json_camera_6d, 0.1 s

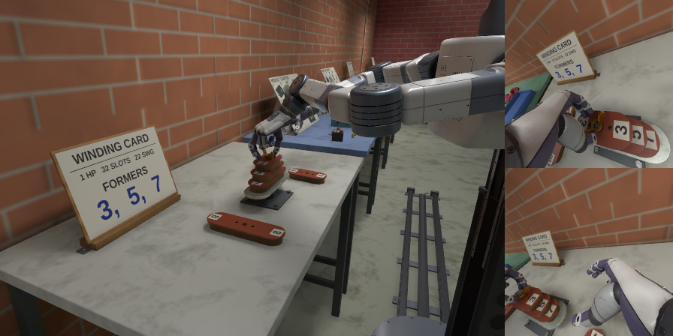R 116 -139 1244, -31 79 -53, -92 -12 37, 83, tips 15 -2 124, 23 95 126, 6 96 125, -10 40 66, -21 40 59. L 44 -43 1025, -1 92 38, 99 -6 16, 31, tips 13 -26 123, 23 -72 124, 6 -73 124, -10 -40 62, -21 -40 56. Base. Camera 449, 0 -94 -33
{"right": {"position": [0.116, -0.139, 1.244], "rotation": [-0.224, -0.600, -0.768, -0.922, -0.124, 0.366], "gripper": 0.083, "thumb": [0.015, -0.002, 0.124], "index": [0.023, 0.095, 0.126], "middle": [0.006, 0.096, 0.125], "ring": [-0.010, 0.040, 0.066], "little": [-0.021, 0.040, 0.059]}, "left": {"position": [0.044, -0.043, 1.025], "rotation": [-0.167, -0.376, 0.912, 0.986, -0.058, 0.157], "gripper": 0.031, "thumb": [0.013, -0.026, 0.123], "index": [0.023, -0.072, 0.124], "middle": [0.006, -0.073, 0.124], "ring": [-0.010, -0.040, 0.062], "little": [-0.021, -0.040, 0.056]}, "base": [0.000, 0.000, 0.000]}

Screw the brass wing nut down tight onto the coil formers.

{"right": {"position": [0.115, -0.139, 1.244], "rotation": [-0.224, -0.600, -0.768, -0.922, -0.123, 0.366], "gripper": 0.083, "thumb": [0.015, -0.002, 0.124], "index": [0.023, 0.096, 0.126], "middle": [0.006, 0.096, 0.125], "ring": [-0.010, 0.040, 0.066], "little": [-0.021, 0.040, 0.059]}, "left": {"position": [0.048, -0.046, 1.032], "rotation": [-0.165, -0.377, 0.911, 0.986, -0.057, 0.154], "gripper": 0.026, "thumb": [0.016, -0.033, 0.122], "index": [0.023, -0.071, 0.124], "middle": [0.006, -0.072, 0.124], "ring": [-0.010, -0.040, 0.059], "little": [-0.021, -0.040, 0.054]}, "base": [0.000, 0.000, 0.000]}
